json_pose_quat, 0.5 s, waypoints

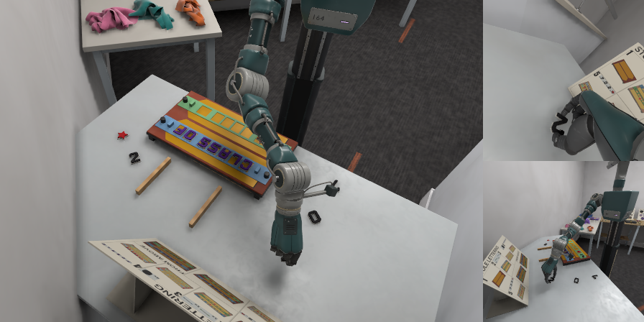R 697 16 27, 1 0 -100, 98 22 1, 23, tips 16 21 124, 15 73 125, 7 45 63, -10 42 56, -22 42 51. Base. Camera 1084 -85 886, -60 -7 -79, -20 98 6
{"arm": {"position": [0.697, 0.016, 0.027], "rotation": [0.004, 0.626, 0.779, 0.001], "gripper": 0.023, "thumb": [0.016, 0.021, 0.124], "index": [0.015, 0.073, 0.125], "middle": [0.007, 0.045, 0.063], "ring": [-0.010, 0.042, 0.056], "little": [-0.022, 0.042, 0.051]}, "base": [0.000, 0.000, 0.000]}

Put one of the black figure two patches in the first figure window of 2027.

{"arm": {"position": [0.606, -0.026, 0.062], "rotation": [0.003, 0.347, 0.938, -0.001], "gripper": 0.007, "thumb": [0.017, 0.032, 0.122], "index": [0.016, 0.062, 0.124], "ring": [-0.010, 0.041, 0.057]}}
